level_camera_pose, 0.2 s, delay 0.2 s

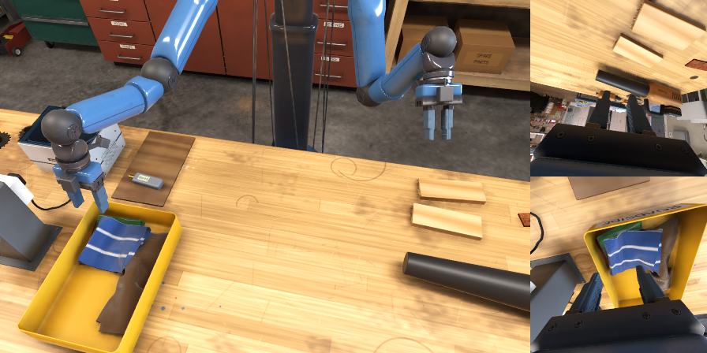R -465 754 531, -6 98 -20, 97 1 -25, 60. L 401 685 665, 1 71 -71, 100 0 2, 30. Camera 1799, -3 78 62, 100 4 0
R384689383494598480597501475060 L600671416501571429600500502030

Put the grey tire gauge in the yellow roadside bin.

R386689388493598479591498459060
